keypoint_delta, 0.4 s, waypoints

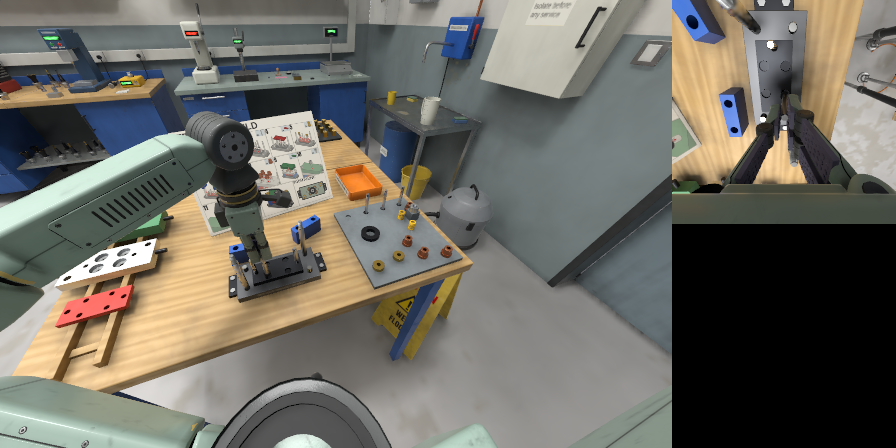R -166 376 319, 0 100 0, 33 0 -94, 7. Base. Camera 494, 0 68 74, 100 0 0

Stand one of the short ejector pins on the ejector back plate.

R502510500500500500500500500 B500500500
